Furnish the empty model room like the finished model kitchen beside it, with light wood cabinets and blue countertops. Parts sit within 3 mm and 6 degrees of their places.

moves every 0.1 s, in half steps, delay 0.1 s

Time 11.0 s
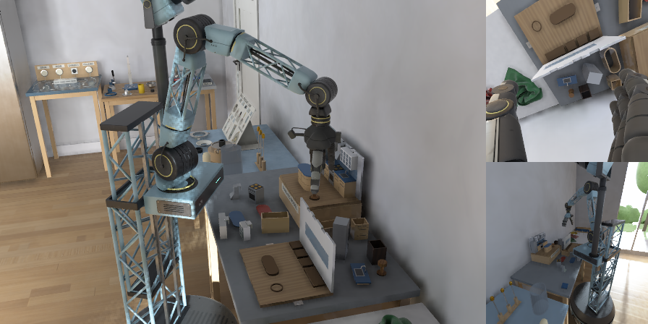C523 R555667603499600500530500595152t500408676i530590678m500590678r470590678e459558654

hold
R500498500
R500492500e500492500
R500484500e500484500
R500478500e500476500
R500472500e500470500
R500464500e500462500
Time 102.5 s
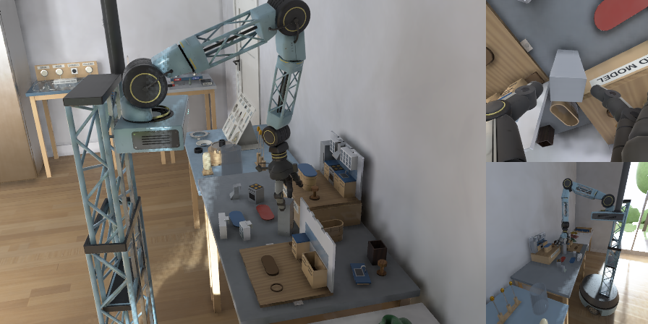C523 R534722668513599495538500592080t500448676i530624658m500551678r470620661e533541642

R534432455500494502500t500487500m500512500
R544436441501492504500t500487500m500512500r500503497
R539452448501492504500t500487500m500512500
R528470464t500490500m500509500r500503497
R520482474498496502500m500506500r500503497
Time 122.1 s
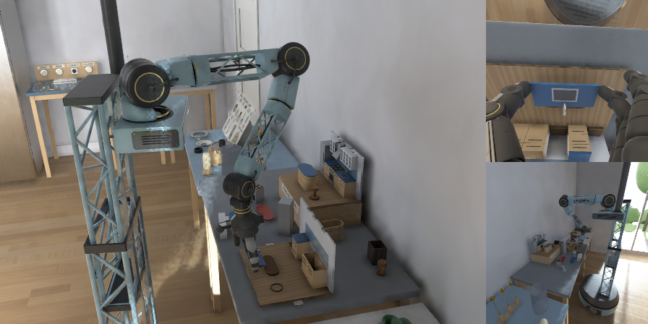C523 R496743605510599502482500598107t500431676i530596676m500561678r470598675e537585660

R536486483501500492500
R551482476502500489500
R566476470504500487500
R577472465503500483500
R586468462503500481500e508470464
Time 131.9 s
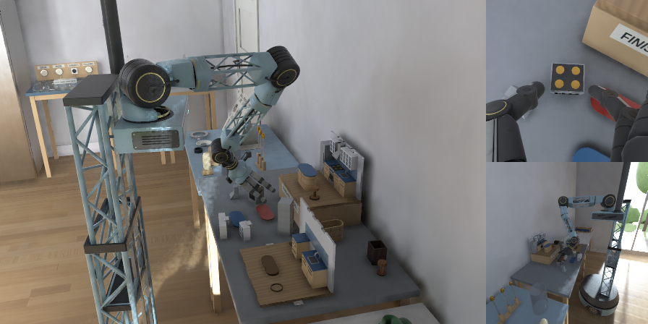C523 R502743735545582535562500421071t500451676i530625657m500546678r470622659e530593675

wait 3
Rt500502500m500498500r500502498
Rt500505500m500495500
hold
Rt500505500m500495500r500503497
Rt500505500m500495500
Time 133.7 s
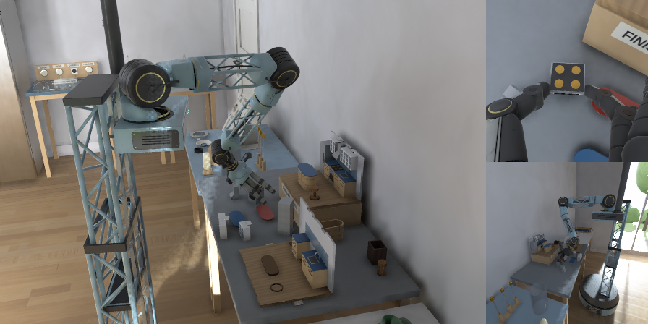C523 R502744735545582535562500421051t500462676i530619662m500536678r470613667e530593675

R500486500i500492506r500499501
R500478498i500492505
R500468500i500492505r500498501
R500462500
R500464500i500493504
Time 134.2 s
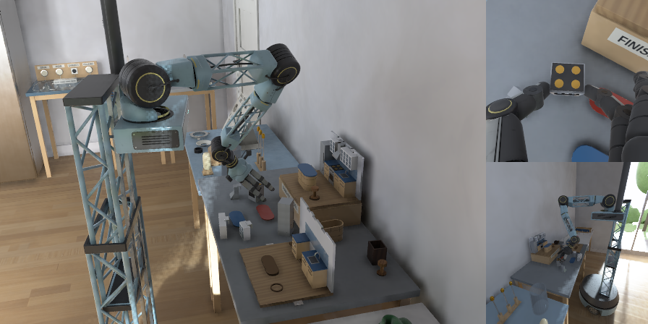C523 R502740735545582535562500421051t500462676i530607671m500536678r470608670e530590674

R500470500r500496502
hold
R500494500i500497501r500495503
Ri500497501r500495503
hold
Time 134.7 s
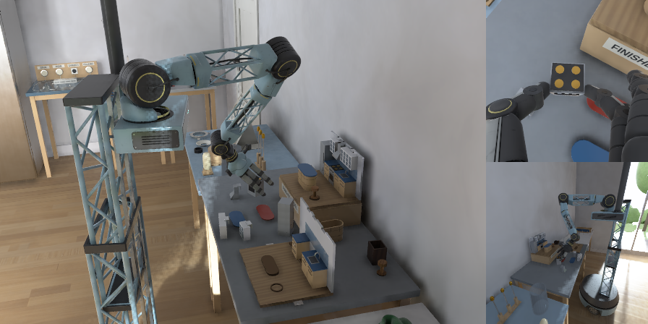C523 R502734735545582535562500421051t500462676i530600674m500536678r470603672e531584674

R499498496i500496501r500498501
R499496484502502498500
R500492467502504498500
R500488447502506498500
R501482431503508495500r500499500
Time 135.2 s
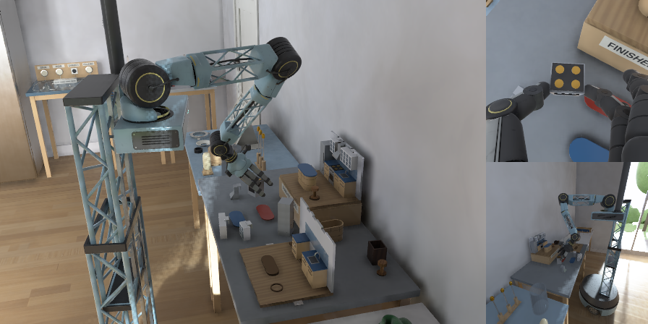C523 R502733732546582535561500421051t500462676i530594676m500536678r470600675e531584672

R500480413505508493500
R500478400505510493500
R500476392505512493500r500497501
R500476392505512493500
R500478392505510493500r500496501e519508448
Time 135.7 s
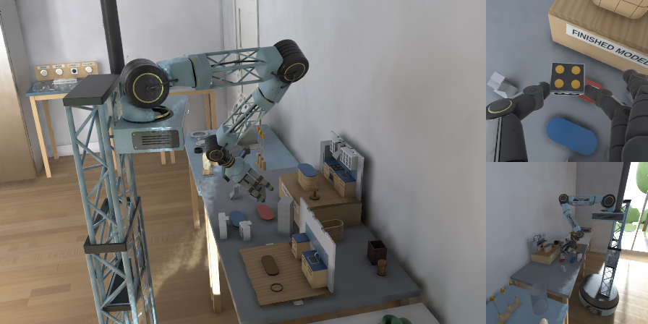C523 R502728710552578534554500416051t500462676i530594676m500536678r470598675e537585660

R500480392503510493500e515514448
R500484392503512493500e514520446
R502488390502512491500e516528442
R502492390504512491500e514534443
R500494390504512491500
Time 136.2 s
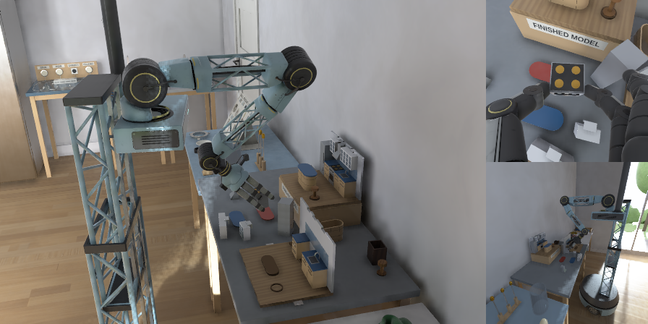C523 R503723682560574531546500411051t500462676i530594676m500536678r470594676e541589645

R500498392502512491500
R500504390502512491500
R500508390502512491500e505548438
R500512390502512491500e501552437
R500516392502512491500e499552437
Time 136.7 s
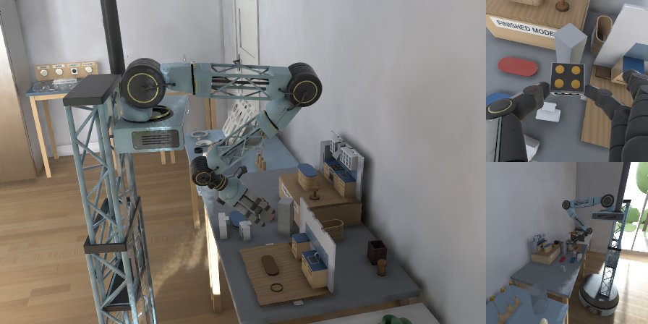C523 R503722653567569528537501407050t500462676i530594676m500536678r470594676e544599628

R500520392502512491500e497552431
R502522392502512491500e495548430
R505524393501512492500e492544432
R509526395501512492500e492536432
R513528396501512492500e490532433
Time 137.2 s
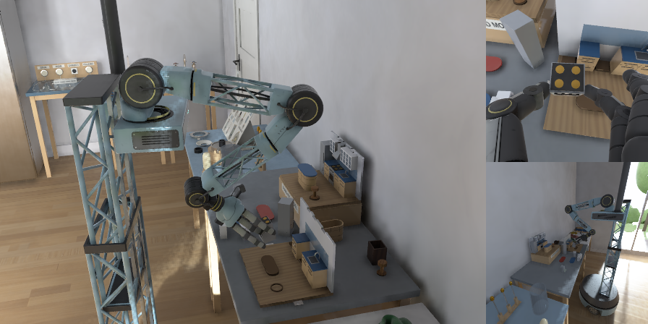C523 R504727626574563522528501404050t500462676i530594676m500536678r470594676e542611611

R527530402501510494500e488520437
R544532417501510494500e492504449
R558528453e497486472
R563522486500504498500e505472495
R552514505e508472509
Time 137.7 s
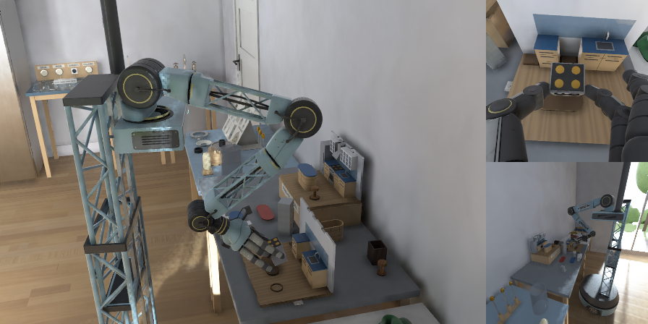C523 R514736603579558517520501402050t500462676i530594676m500536678r470594676e541612598

R536510508
R519504505
hold
hold
hold
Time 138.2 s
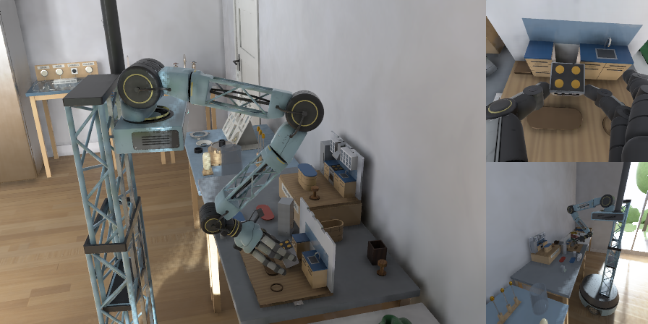C523 R521738604579558516520501402050t500462676i530594676m500536678r470594676e542610599

R505502503
R510504508500500498500
R518502509
R524502508
R532500506
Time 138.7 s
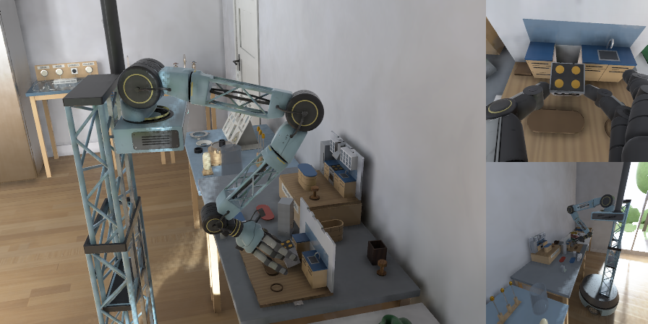C523 R523738606580558516520500402050t500462676i530594676m500536678r470594676e542608600

R534500508
R534498508
R532498506e504478511
R527500505e502486512
R521500504e502488510
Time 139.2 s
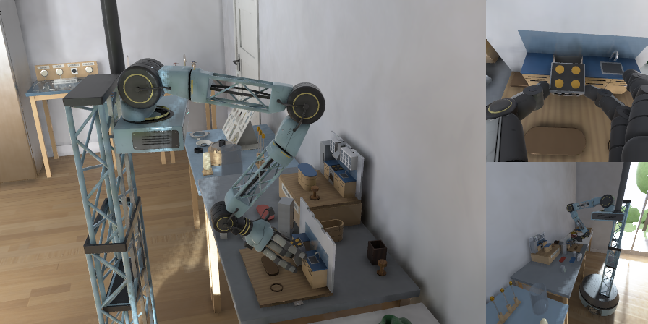C523 R531738607580558516520500402050t500462676i530594676m500536678r470594676e543604601

R513504504
R504506501
R500512500
R500510500
R500510500
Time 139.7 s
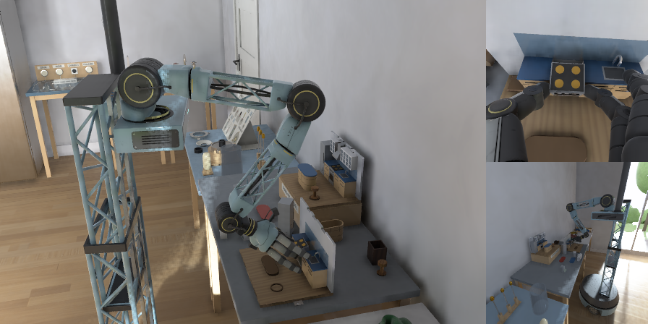C523 R534740608580558516520500402050t500462676i530594676m500536678r470594676e543603602

R502506500
R502504500
hold
R500502500
hold
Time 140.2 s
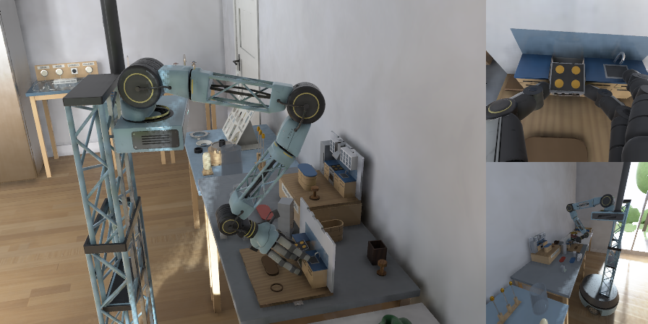C523 R534742608580558516520500402050t500462676i530594676m500536678r470594676e543605602

hold
Rt500509499m500485497
Rt500503499m500495499
Rt500499500m500501500
hold
Rt500499500
R500498500t500499500m500501500
Rt500497500i500502499m500503500r500502499
Rt500493500i500511495m500507500r500511495
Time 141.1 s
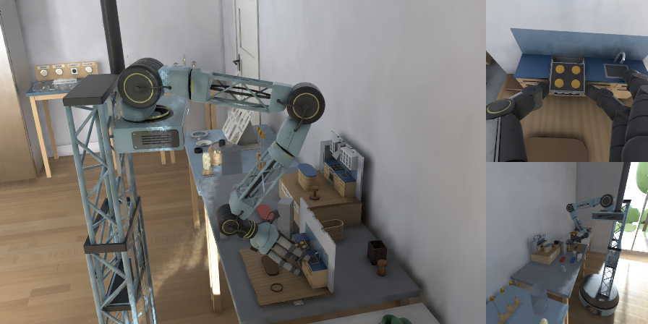C523 R534742608580558516520500402055t500460676i530594676m500538678r470594676e543605602

Rt500490500i500520489m500510500r500520489
Rt500493500i500517490m500507500
Ri500515490r500516490
Ri500511492r500512492
Ri500509493r500509493
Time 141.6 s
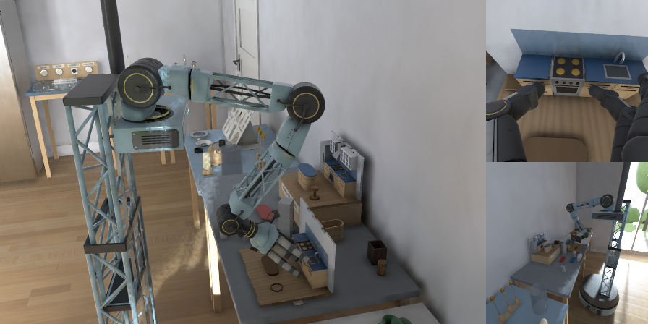C523 R534741608580558516520500402072t500452676i530616664m500547678r470617663e543604602

Ri500507495r500505496
Rr500504496
Rr500503497
R500498500
hold
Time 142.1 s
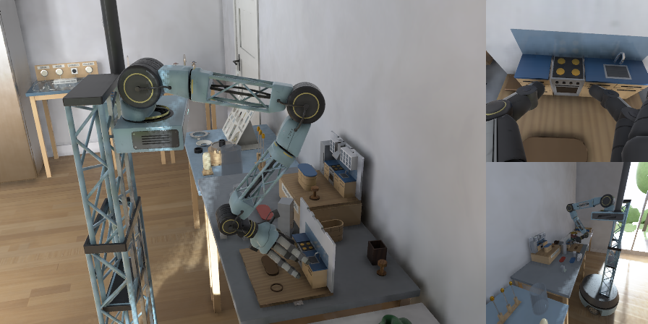C523 R534742608580558516520500402072t500451676i530625657m500547678r470624658e543604602

hold
hold
R492500499t500501500m500499500
R486496499
R488482500
R497466505500502502500
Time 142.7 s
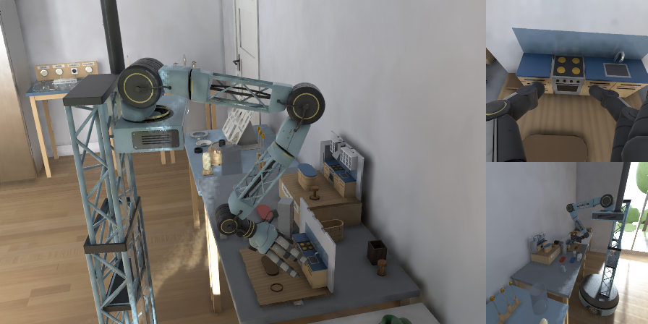C523 R533741608580558516520500402072t500452676i530625657m500546678r470624657e543605602

R503454526499508514500e509422529
R505450550497514525500
R505450568496516533500
R503454571496518535500e496360545
R503456569497520537500e487360539
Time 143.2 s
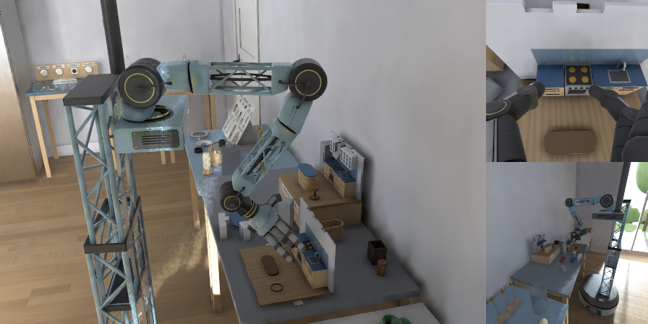C523 R533731616572569509511501401071t500452676i530625657m500546678r470625657e544584608

R505458572497520539500e478360545
R506458576499520541500e469358554
R504458579502520542500e461364562
R504458579504520542500
R506460576506520542500
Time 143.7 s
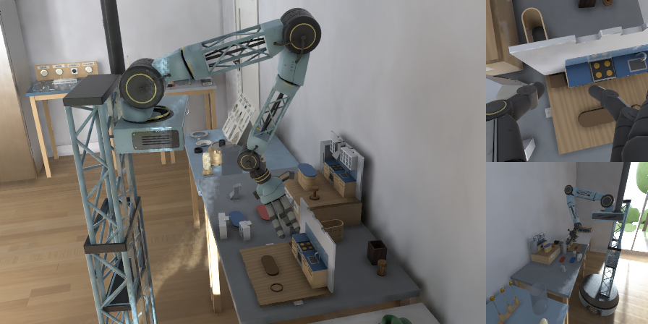C523 R533721634546589497493500400071t500452676i530625657m500546678r470625657e539550621

R506464574506520542500
R506468566507516535500
R507474558505514529500
R505480548507512527500
R505480548507512525500
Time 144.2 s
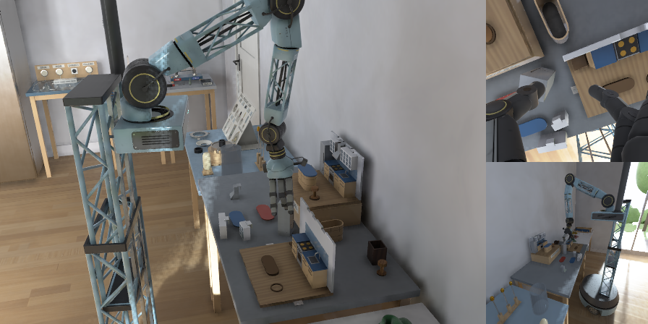C523 R533712651516599496477500403071t500452676i530625657m500546678r470625657e528529639

R505482548507512525500
R507484558509516529500e452496617
R505492562510518533500e467512596
R504508542506512523500e490526555
R503524516e510530519
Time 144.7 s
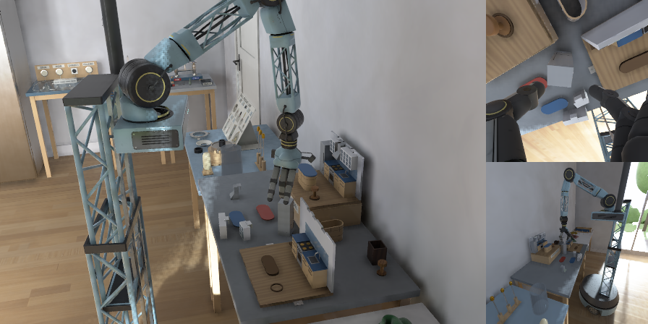C523 R534708665491600504463500407071t500452676i530625657m500546678r470625657e517526664

R500520500e512520500
hold
hold
hold
R498512500
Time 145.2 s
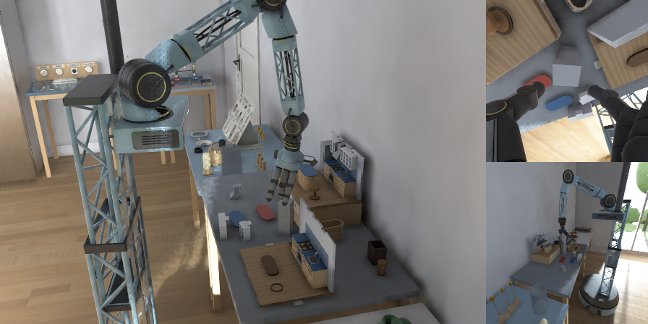C523 R534711667487599505462500408071t500452676i530625657m500546678r470625657e518530667

R494524503
R492536503
R493542505502502500500
R494544503
R498538500
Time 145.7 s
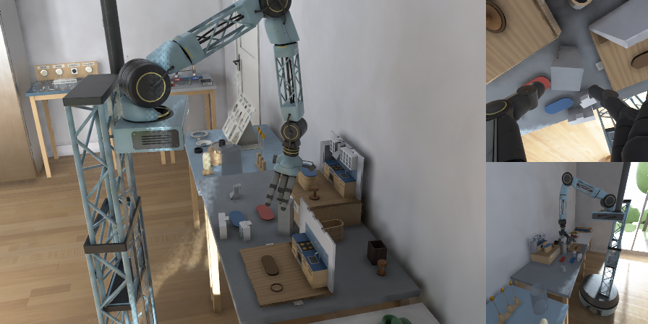C523 R533719668487599506461500408071t500452676i530625657m500546678r470625657e523537664

R500530500
R498522500
R500512500500500500500
hold
hold
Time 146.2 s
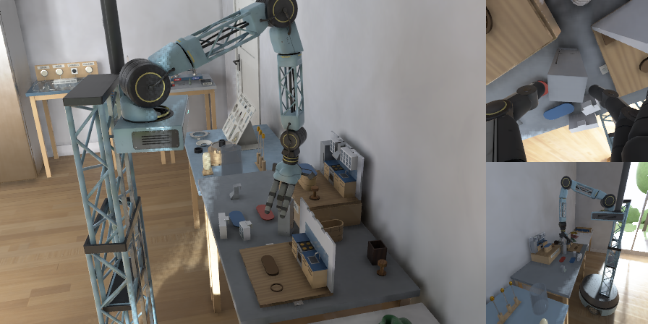C523 R533725668487599506461500408071t500452676i530625657m500546678r470625657e526542664

hold
Rt500503500m500497500
Rt500505500m500495500
Rm500495500
Rt500505500m500495500
Rt500505500m500495500
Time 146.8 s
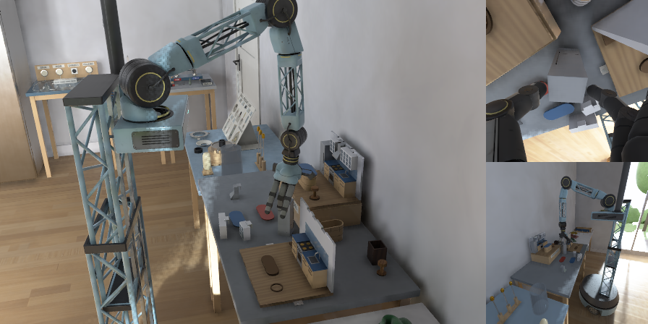C523 R533725668487599506461500408064t500455676i530625657m500542678r470625657e526542664

Rt500505500m500495500
Rt500505500m500495500
Rt500505500m500495500
Rt500501500m500499500
Rt500505499i500498502m500492498r500498502
Rt500510498i500494505m500484496r500493506
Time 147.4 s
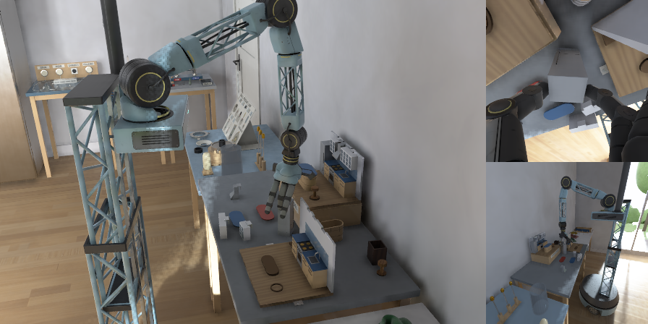C523 R533725668487599506461500408053t500460676i530625657m500537678r470625657e526542664

Rt500514496i500493506m500478494
R500498500i500493506r500492506
R500496500t500515497i500492506r500492506
R500490500t500514497i500492506m500479494r500492506
R500482500i500492506r500492505
